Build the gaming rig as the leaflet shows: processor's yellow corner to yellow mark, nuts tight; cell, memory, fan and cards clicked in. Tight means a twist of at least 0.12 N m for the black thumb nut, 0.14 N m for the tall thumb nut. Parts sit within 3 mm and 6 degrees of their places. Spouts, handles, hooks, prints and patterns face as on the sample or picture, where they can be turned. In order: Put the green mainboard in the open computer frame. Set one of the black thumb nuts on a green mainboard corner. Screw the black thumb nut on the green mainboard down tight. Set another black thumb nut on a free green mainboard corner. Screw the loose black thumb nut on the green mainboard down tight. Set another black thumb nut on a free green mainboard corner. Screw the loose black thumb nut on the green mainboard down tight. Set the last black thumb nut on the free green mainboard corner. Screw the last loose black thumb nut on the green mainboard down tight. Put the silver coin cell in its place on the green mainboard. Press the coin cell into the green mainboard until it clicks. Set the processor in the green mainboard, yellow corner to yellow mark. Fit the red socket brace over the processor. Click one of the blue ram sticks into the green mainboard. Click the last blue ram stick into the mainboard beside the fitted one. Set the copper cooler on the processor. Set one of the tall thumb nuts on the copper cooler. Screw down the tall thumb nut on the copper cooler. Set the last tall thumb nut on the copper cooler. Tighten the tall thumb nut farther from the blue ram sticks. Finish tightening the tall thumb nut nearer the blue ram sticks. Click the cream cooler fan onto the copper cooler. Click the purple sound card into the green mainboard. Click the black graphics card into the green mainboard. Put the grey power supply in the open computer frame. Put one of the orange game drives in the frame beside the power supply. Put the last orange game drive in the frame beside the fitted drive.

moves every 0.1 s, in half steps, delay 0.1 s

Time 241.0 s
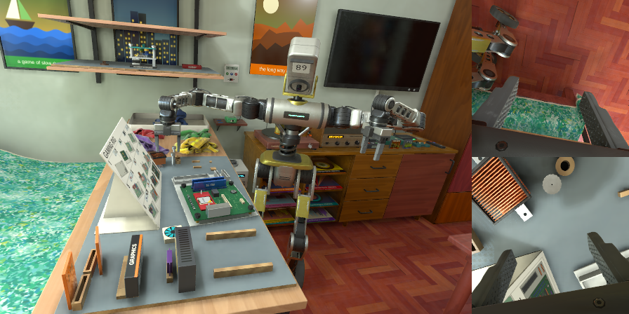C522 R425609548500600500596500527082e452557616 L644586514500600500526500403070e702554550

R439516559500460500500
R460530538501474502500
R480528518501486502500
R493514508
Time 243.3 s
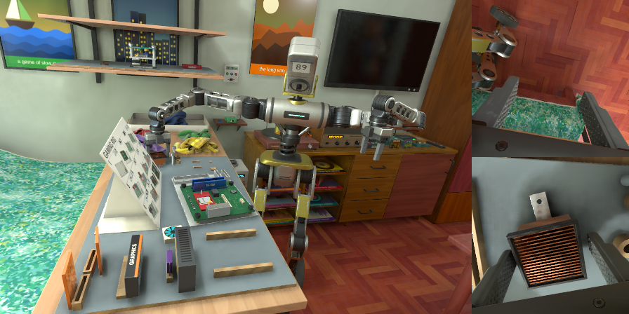C522 R414626559500600500586500551081e453557618 L644586514500600500526500403070e702554550

R500500500500500500460
R500500500500500500490
R500500500500500500490
R500500500500500500490
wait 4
R499468498
R498434496
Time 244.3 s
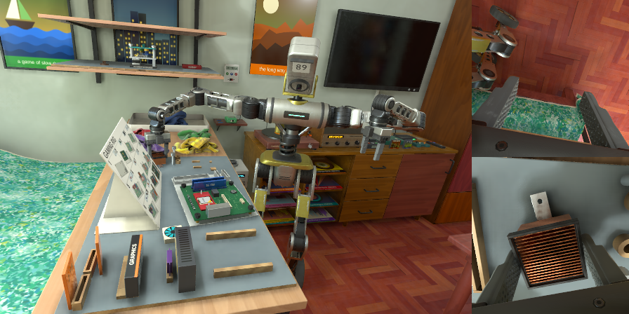C522 R414626559500600501586499551065e453557618 L644586514500600500526500403070e702554550

R493402485498500501500e497504495
R497394469
R529422438
R566460414500502500500
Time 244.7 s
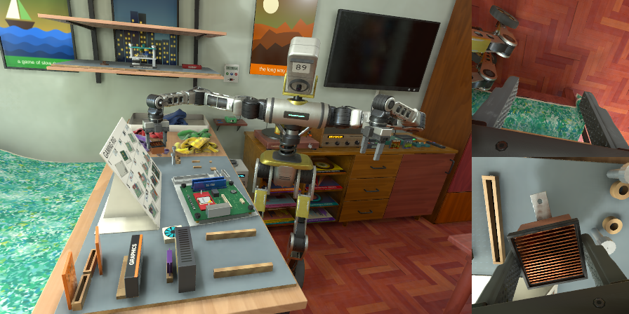C522 R413606554500600500586500551065e451557614 L643586514500600500526500403070e702554550

R588482404500504500500
R592490404500504500500
R590494404500504500500
R589496402500506500500
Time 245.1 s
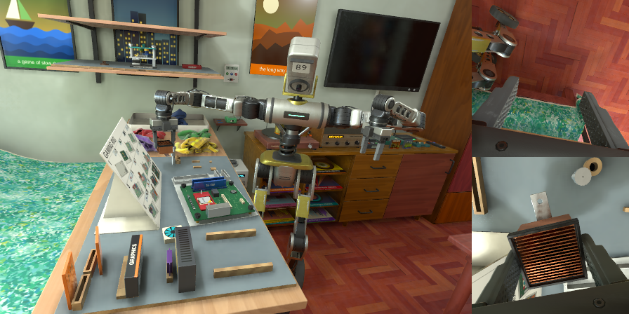C522 R431603534500600500587500549065e448560601 L643586514500600500526500403070e702554550

R589494402500506500500
R587494403500506500500
R586494399497506499500e508510397
R583494398e517504393
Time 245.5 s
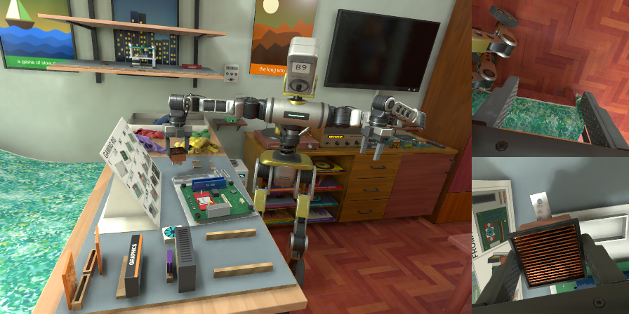C522 R450602513500600501589500545065e448563580 L643586514500600500525500403070e702554550

R581494394498504501500
R579496393500506500500
R576498392500506500500
R572502394
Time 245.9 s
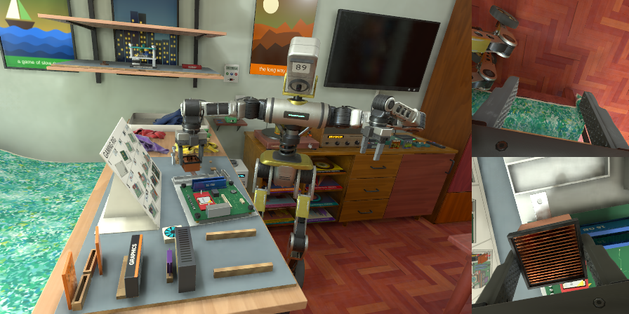C522 R467602490500600501591500541065e456564555 L644586514500600500526500403070e702554550

R565514402498504501500
R554530416
R532542446
R514544474
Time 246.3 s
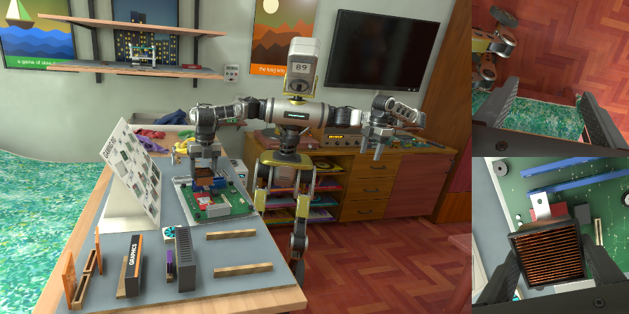C522 R481608469500600500592500539065e469566539 L644587514500600500525500403070e702554550

R502530490
hold
hold
hold
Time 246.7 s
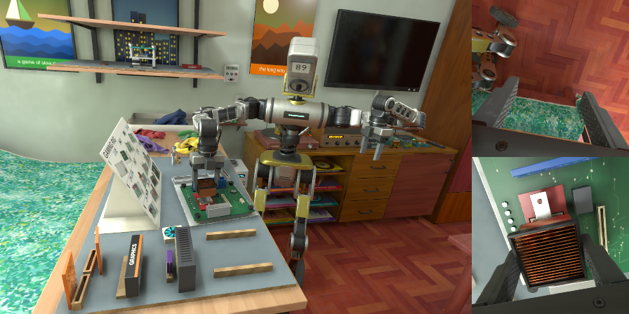C522 R482612468500600500592500539065e469567538 L644586514500600500525500403070e702554550

hold
hold
R499496503
R499496503500502500500
hold
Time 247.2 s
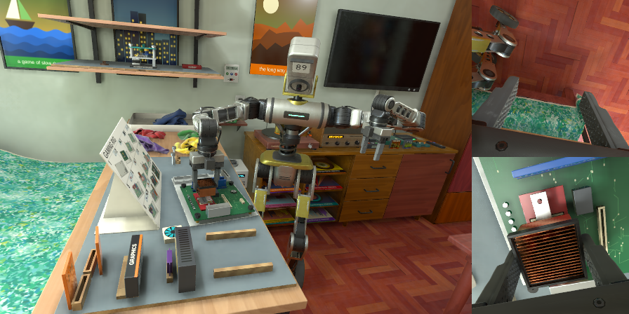C522 R481612468500600500592500539065e469567539 L644586514500600500526500403070e702554550

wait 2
R500500500
R502502499
R502506499
R500506500
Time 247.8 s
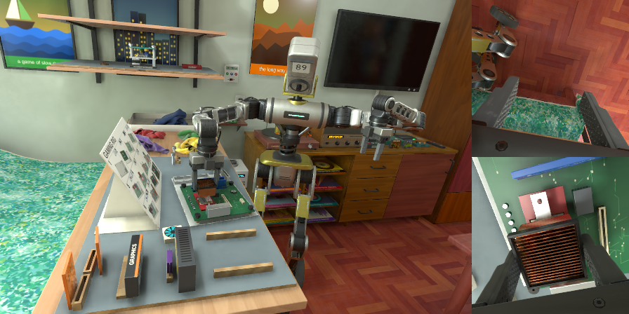C522 R482613468500600500592500539065e469568538 L643586514500600500526500403070e702554550

R500508500
R500506500
R500506500
R500506500
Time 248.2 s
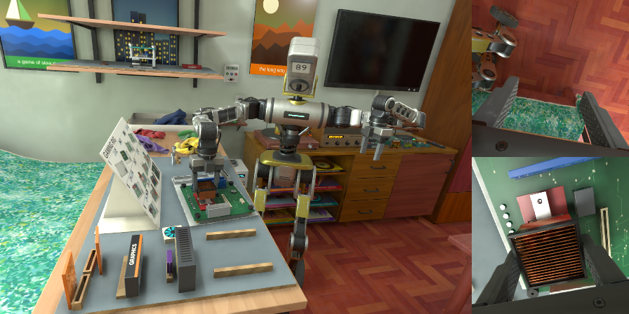C522 R481615468500600500592500539065e469569539 L644586514500600500526500403070e702554550

R501508502
R501508502
R500508500
R500506500
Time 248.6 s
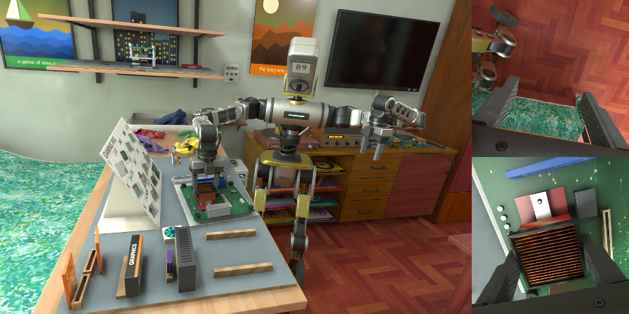C522 R482617468500600500592500539065e469570539 L644586514500600500526500403070e702554550

hold
hold
R500502500499500498511
hold
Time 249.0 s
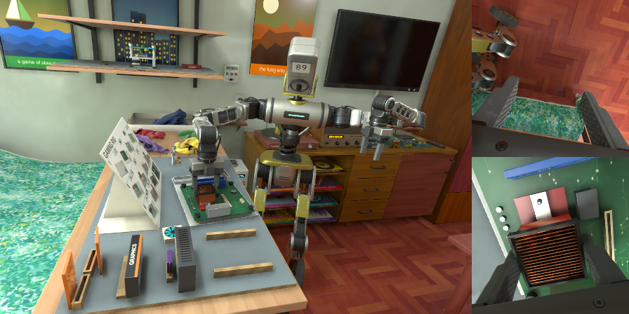C522 R482618468500600500592500539066e469570539 L644586514500600500525500403070e702554550

hold
hold
R501482502
R502452504
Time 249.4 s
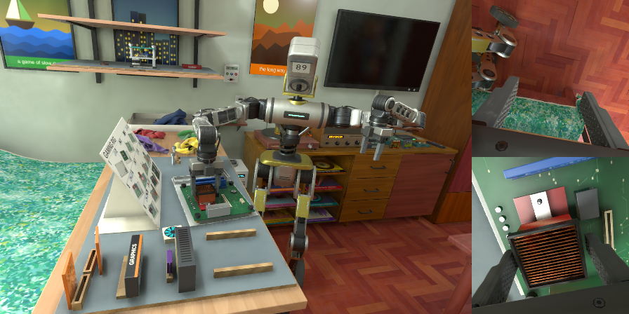C522 R481618468500600500592500539076e469570539 L644587514500600500525500403070e702554550

R506430528500492500500
R514428568501482502500
R516434603501476502500
R520444621502470499500
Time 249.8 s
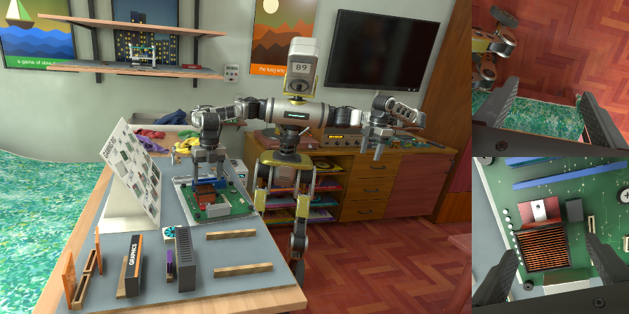C522 R484604478500600500589501546076e462565547 L644587514500600500526500403070e702554550

R523454626502466499500
R525456625502466499500
R523458622502468499500
R521460613502472499500
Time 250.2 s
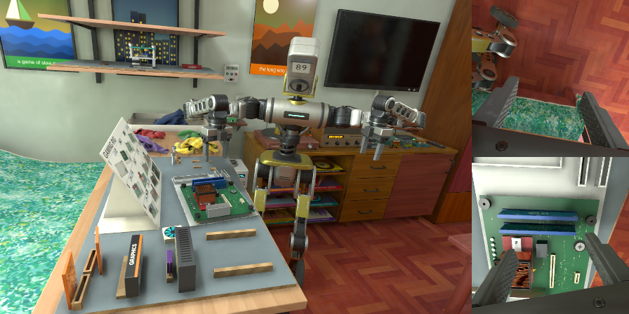C522 R488594504500600499575501566076e452563564 L644587514500600500526500403070e702554550

R518466597502478499500
R515474577502486499500
R509484549502492499500
R505492520
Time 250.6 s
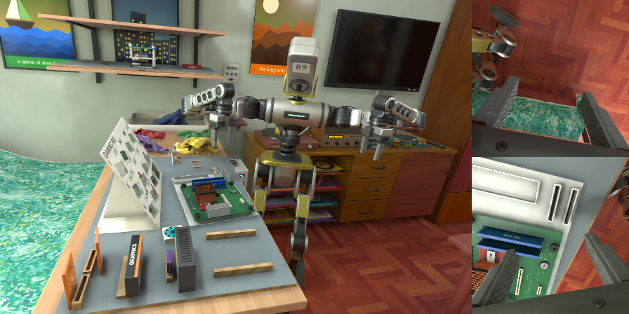C522 R492587523500600499565501576076e449561574 L644586514500600500526500403070e702554550

hold
R500502500
hold
B500500504
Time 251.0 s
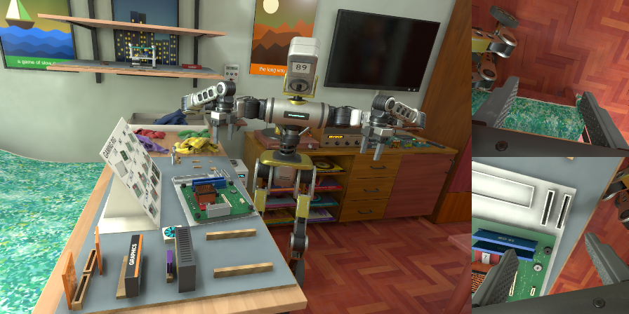C522 R492587524500600499564500576076e449561574 L644587514500600500525500403070e702554550

R500500500 B500500516
B500500533
L503500501 B500500549
R504500498 B500500560
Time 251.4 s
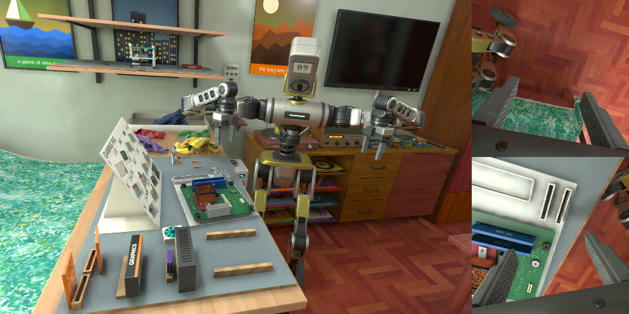C522 R497587518500600500559500581076e452561563 L649586518500600500532500405070e705554561

B500500566
B500500567
B500500563
B500500554
